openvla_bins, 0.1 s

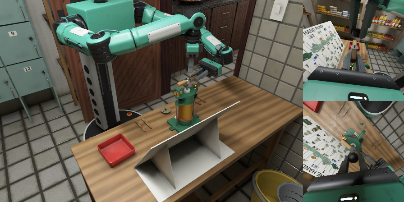R 172 -149 946, 3 81 59, 8 -59 80, 29. L 208 -111 1005, -78 55 -28, -57 -47 68, 17. Base. Camera 768, -3 -81 -59

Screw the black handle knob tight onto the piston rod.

128 129 129 128 128 128 47 128 128 128 128 128 128 21 128 128 128
